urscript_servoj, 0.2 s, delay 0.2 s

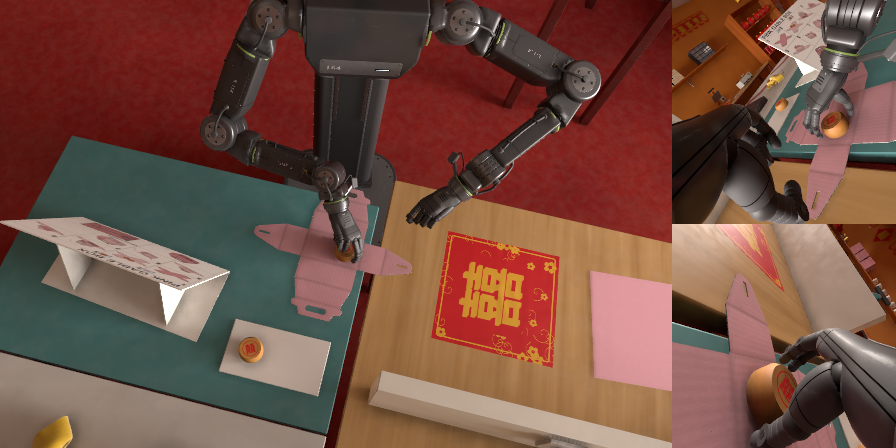R joints 29 28 -69 109 -5 -61 39, 466 -8 23, 32 -8 -94, 78 58 22, 70, tips 11 -3 104, 20 79 105, 6 79 105, -8 33 54, -18 33 48. L joints 47 72 -71 123 80 -24 -15, 432 158 135, 17 -26 -95, -50 81 -31, 23, tips 13 -15 90, 14 -64 91, 5 -37 63, -8 -34 56, -18 -33 50. Torso joints 759. Base. Camera 1036 -88 1332, -44 3 -90, -2 100 5
servoj([0.5104, 0.4856, -1.2027, 1.9082, -0.0801, -1.0586, 0.6815]) # right
rq_move(35) # right
set_thumb([0.011, -0.003, 0.104]) # right
set_index([0.020, 0.079, 0.105]) # right
set_middle([0.006, 0.079, 0.105]) # right
set_ring([-0.008, 0.033, 0.054]) # right
set_little([-0.018, 0.033, 0.048]) # right
servoj([0.8219, 1.2553, -1.2435, 2.1522, 1.3891, -0.4195, -0.2674]) # left
rq_move(181) # left
set_thumb([0.013, -0.015, 0.090]) # left
set_index([0.014, -0.064, 0.091]) # left
set_middle([0.005, -0.037, 0.063]) # left
set_ring([-0.008, -0.034, 0.056]) # left
set_little([-0.018, -0.033, 0.050]) # left
set_torso([0.759])
set_base([0.000, 0.000, 0.0000])

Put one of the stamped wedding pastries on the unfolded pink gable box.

servoj([0.5086, 0.4876, -1.2020, 1.9113, -0.0833, -1.0577, 0.6836]) # right
rq_move(34) # right
set_thumb([0.015, -0.003, 0.104]) # right
set_middle([0.006, 0.080, 0.105]) # right
set_ring([-0.008, 0.033, 0.055]) # right
set_little([-0.018, 0.032, 0.050]) # right
servoj([0.8224, 1.2553, -1.2433, 2.1519, 1.3904, -0.4201, -0.2681]) # left
rq_move(179) # left
set_thumb([0.013, -0.014, 0.090]) # left
set_index([0.013, -0.065, 0.091]) # left
set_little([-0.017, -0.033, 0.050]) # left
